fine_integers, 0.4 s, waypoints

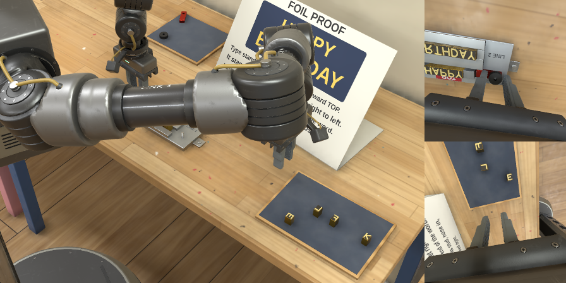R 523 -321 124, 0 0 -100, -91 -41 0, 23. L 367 110 37, 0 0 -100, -33 94 0, 31. Base. Camera -10 -1035 1055, 32 63 -71, 89 -45 1
52279,-32103,12388,-26354,17094,-85,2291,36675,10969,3746,-5305,30950,-46,3074,0,0,0

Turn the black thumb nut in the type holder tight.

52279,-32093,12388,-26361,17098,-94,2291,36673,10992,3747,-19162,24868,-15,3074,0,-2,0
